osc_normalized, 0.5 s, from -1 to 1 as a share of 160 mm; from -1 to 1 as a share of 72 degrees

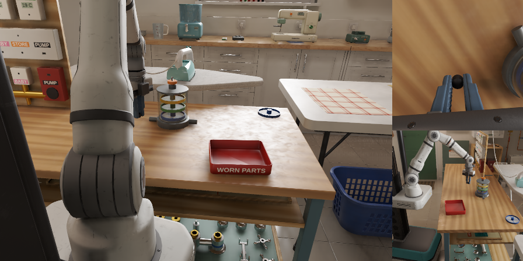R 530 210 83, 1 0 -100, 95 -30 1, 15. Base. Camera -239 -246 431, 86 28 -43, 31 -95 2

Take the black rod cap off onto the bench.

[-0.144, 0.075, -0.389, 0.000, 0.000, 0.000, 0.99, 0.000, 0.000, 0.000]
